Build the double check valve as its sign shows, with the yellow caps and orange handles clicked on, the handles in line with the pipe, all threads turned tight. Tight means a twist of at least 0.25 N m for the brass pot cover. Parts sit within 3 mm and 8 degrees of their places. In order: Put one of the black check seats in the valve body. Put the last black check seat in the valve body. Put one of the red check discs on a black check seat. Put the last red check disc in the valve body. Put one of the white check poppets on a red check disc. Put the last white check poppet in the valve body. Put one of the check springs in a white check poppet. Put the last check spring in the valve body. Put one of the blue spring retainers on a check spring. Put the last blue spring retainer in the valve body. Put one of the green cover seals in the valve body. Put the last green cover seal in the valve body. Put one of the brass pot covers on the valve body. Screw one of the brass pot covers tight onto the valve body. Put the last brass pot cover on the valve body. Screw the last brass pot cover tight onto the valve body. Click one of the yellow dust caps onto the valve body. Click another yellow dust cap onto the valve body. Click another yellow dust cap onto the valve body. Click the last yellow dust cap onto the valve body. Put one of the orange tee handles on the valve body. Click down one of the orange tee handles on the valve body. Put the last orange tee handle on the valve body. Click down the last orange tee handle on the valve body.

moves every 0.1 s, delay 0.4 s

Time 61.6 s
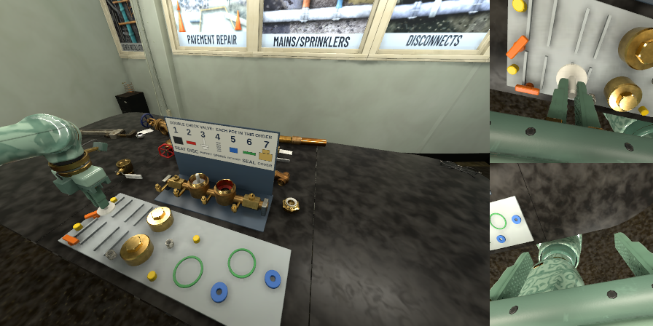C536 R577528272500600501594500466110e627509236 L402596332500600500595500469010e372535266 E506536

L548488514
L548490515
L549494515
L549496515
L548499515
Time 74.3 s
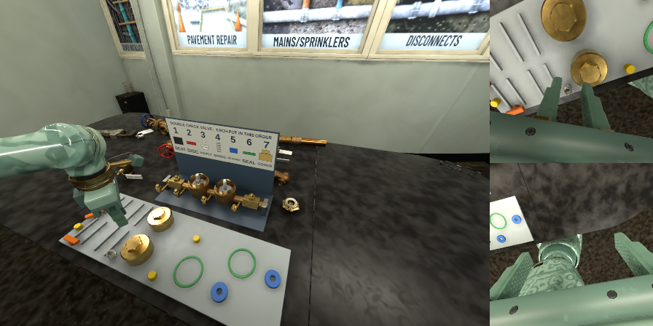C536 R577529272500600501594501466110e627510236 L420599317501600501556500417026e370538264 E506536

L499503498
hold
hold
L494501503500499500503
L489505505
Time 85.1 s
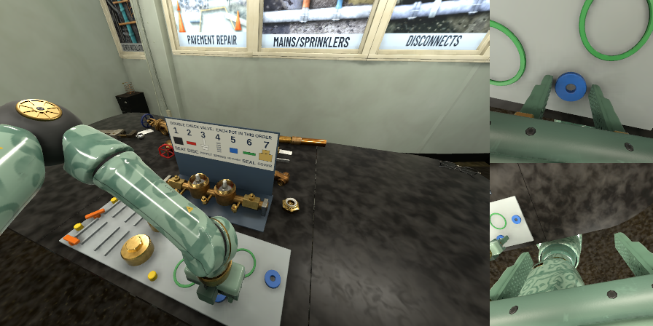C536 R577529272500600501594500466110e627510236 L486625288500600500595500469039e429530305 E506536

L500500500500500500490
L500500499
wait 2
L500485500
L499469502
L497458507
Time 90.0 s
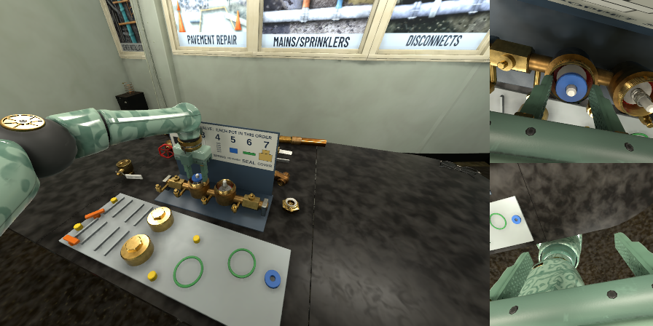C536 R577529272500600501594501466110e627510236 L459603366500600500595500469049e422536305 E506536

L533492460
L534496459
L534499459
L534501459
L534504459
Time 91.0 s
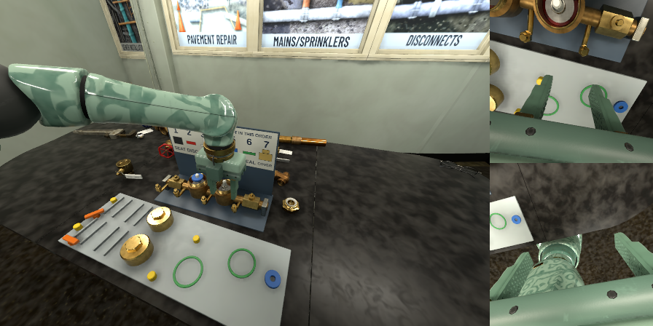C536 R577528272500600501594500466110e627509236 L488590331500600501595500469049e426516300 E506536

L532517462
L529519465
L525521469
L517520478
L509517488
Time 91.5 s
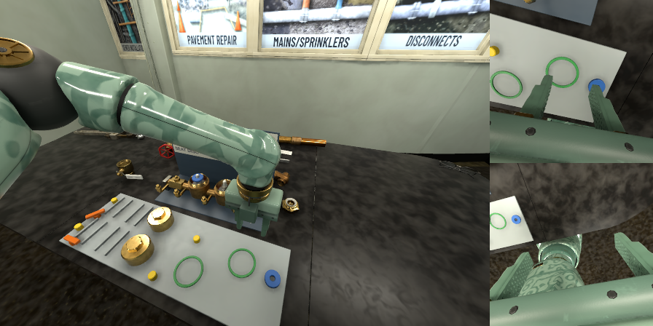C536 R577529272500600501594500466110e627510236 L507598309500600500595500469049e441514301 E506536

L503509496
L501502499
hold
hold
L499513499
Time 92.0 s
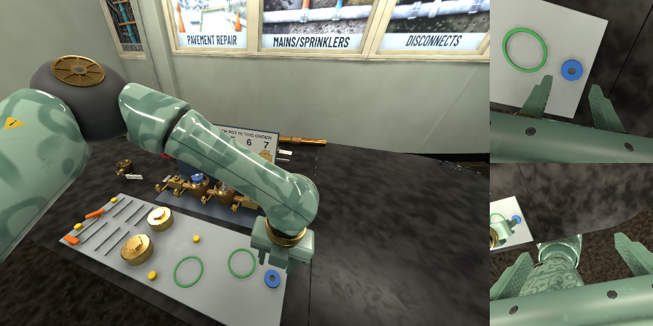C536 R577529272500600501594500466110e627510236 L518609295500600500595500469049e456519301 E506536

L498526498
L498530498
L499529499
L500522499501500500500
L500514499
L499506500
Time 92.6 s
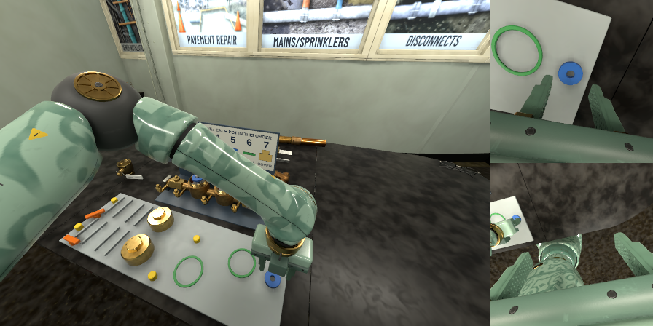C536 R577529272500600501594501466110e627510236 L518615295500600500595500469049e458523302 E506536

hold
L500502500
hold
L500502500500500501483
L500501500
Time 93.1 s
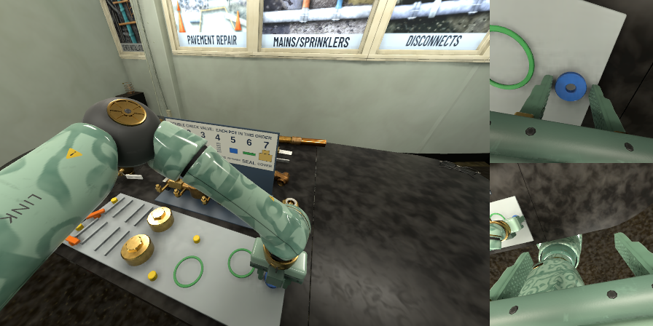C536 R577529272500600501594501466110e627510236 L518625295500600500595500469049e460529303 E506536

L499500500
hold
hold
hold
L499500500500500500490
hold
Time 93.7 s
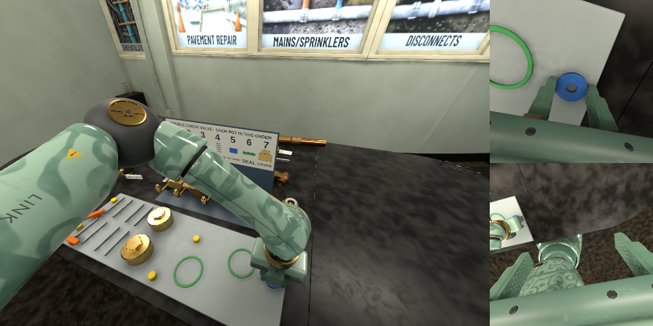C536 R577529272500600501594501466110e627510236 L519625295500600500595500469039e460529303 E506536

hold
hold
L499484500
L499468501
L496457506
L493453513
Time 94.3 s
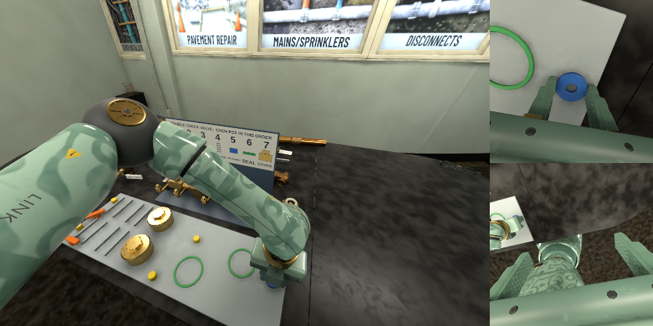C536 R577529272500600501594501466110e627510236 L518625295500600500595500469038e460529303 E506536

L488457522
L483463531
L480471536
L478476541
L476483543
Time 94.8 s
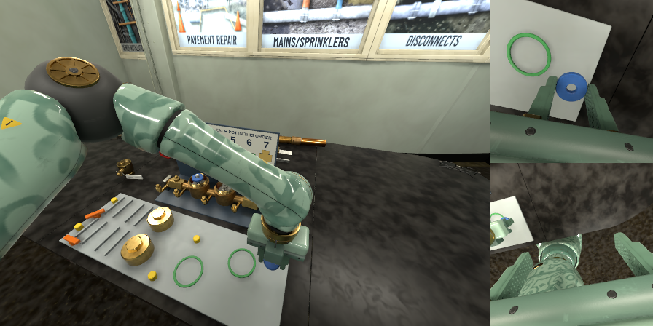C536 R577529272500600501594501466110e627510236 L516606299500600500595500469038e454518302 E506536

L475487544
L475491545
L475495545
L475500546
L475503545
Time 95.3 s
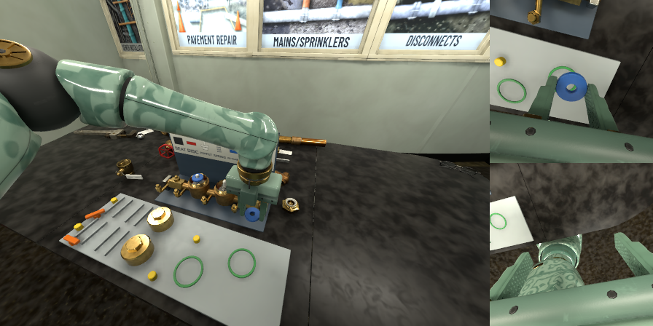C536 R577529272500600501594501466110e627510236 L503591323500600500595499469038e437516302 E506536

L477504543
L479504539
L484504529
L489503520
L495501510
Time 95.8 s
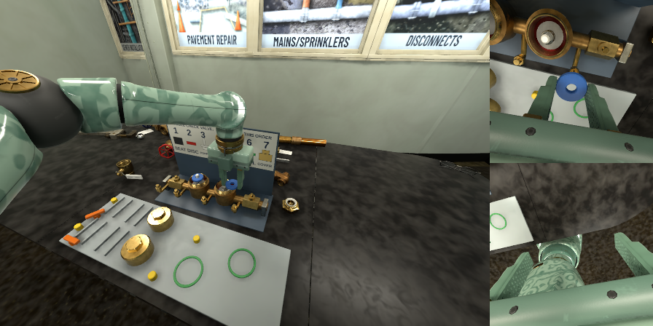C536 R577529272500600501594501466110e627510236 L490591346500600499595499469038e433522304 E506536

hold
hold
hold
L501508499
L501516498
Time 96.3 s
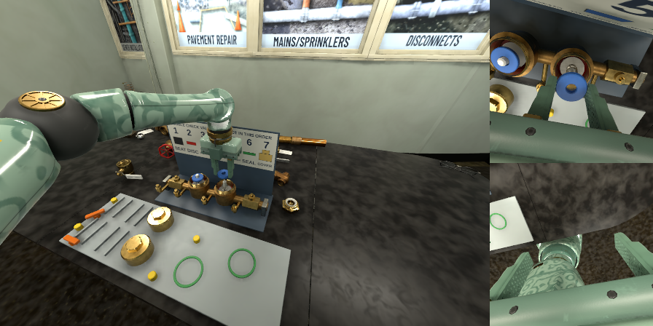C536 R577529272500600501594501466110e627510236 L483593358500600500595500469038e435528305 E506536

L500517498
L499513499
L500511499
L500510500
L500507500e502501501
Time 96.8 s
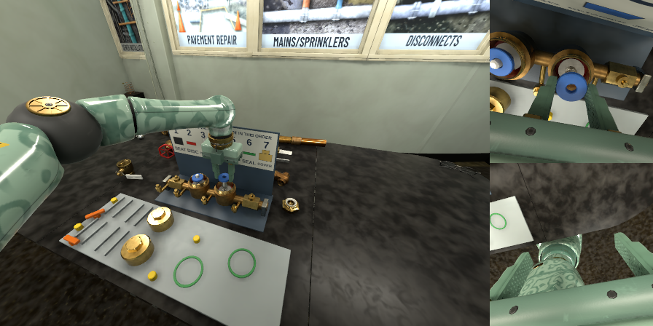C536 R577529272500600501594501466110e627510236 L483597358500600500595500469038e435530306 E506536

L500505499
L500502499
hold
hold
hold
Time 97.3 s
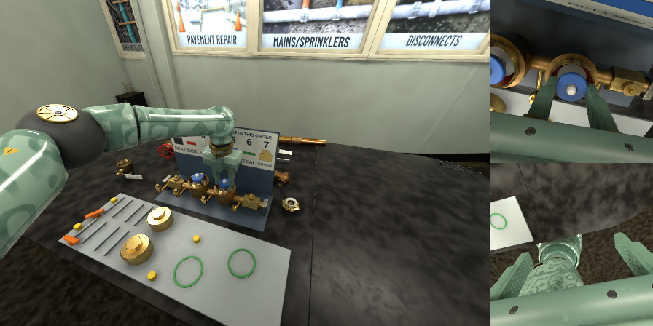C536 R577529272500600501594501466110e627510236 L483603357500600500595500469038e435533306 E506536

L500500500500500500511
hold
hold
L500499499
hold
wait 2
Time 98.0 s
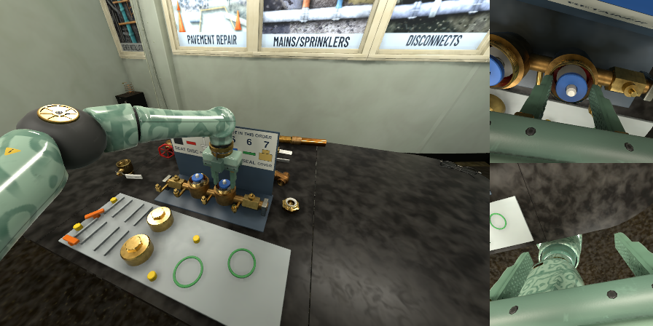C536 R577529272500600501594501466110e627510236 L483603357500600500595500469049e435533306 E506536

L500486498
L501473494
L505471481
L509478466
L511487457
L513496453
L513500452e496483494
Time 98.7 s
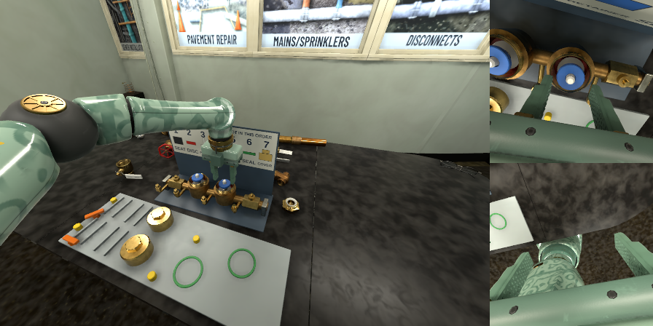C536 R577529272500600501594501466110e627510236 L484596355500600501595500469049e434529305 E506536

L513501452e500482493
L513501452e504484494
L514503452e505489496
L513510455
L511519459
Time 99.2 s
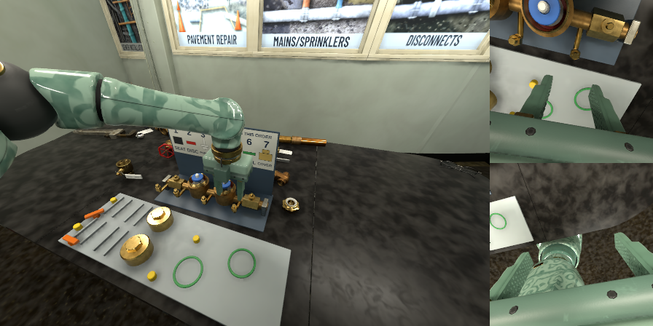C536 R577528272500600501594501466110e627509236 L491591331500600501595500469049e428518302 E506536

L508528470
L505533482
L502529491
L500519497
L500509499
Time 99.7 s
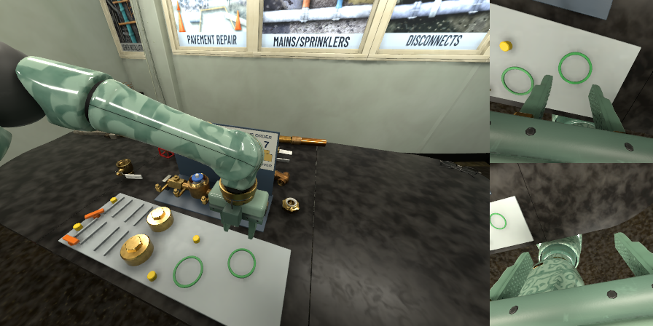C536 R577528272500600501594501466110e627510236 L498599307500600501595500469049e433514301 E506536

hold
hold
hold
L500500499500500500535
L500501500
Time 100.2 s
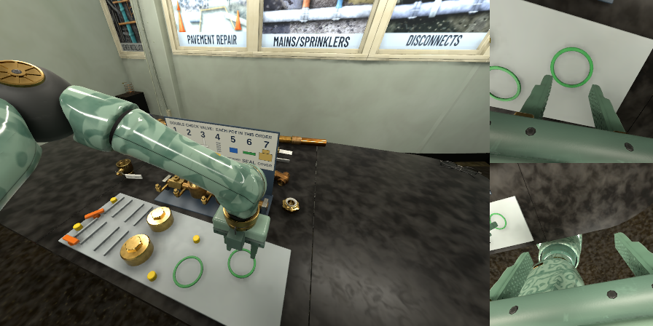C536 R577528272500600501594501466110e627510236 L499609304500600500595500469049e436519303 E506536

L500501500
L500501500
L500501500
L500504500
L500517499
L500529499
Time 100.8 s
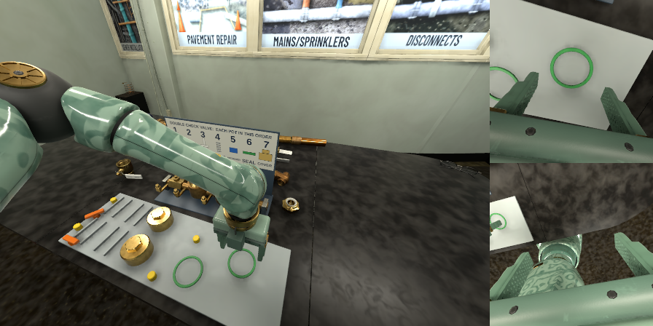C536 R577528272500600501594501466110e627510236 L499609305500600500595500469084e436520303 E506536

L500529500
L500524500
L500516499
L500510499
L500505500
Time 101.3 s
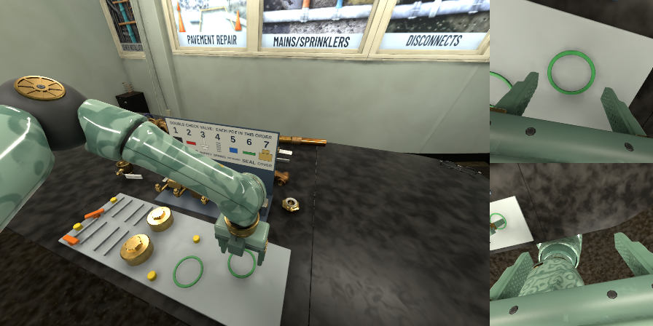C536 R577528272500600501594501466110e627510236 L499617304500600500595500469084e437525305 E506536

hold
hold
L500501500500500501478
L500500500
hold
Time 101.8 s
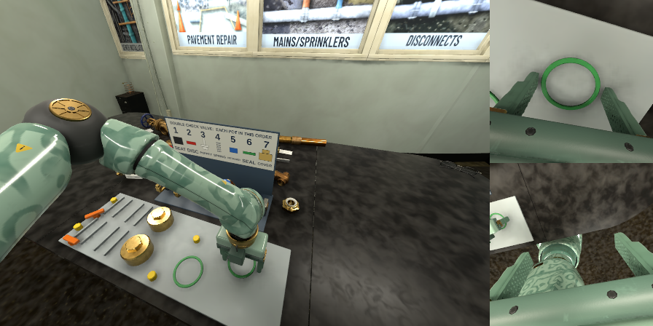C536 R577528272500600501594501466110e627510236 L499625305500600500595500469084e439530306 E506536

L499500500
hold
hold
hold
hold
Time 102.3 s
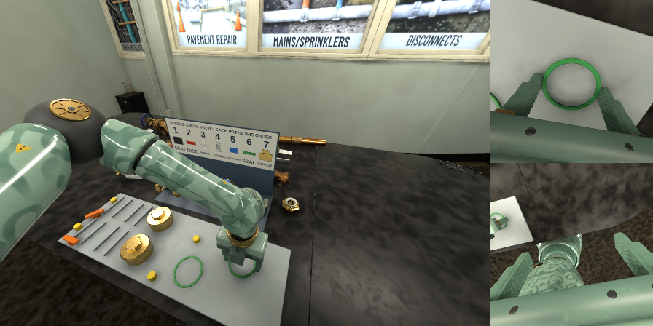C536 R577528272500600501594501466110e627510236 L499625305500600500595500469074e439530306 E506536

L499485500
L499469500
L500458500
L499452501
L496451507
L491455514
L483465525
L477477534
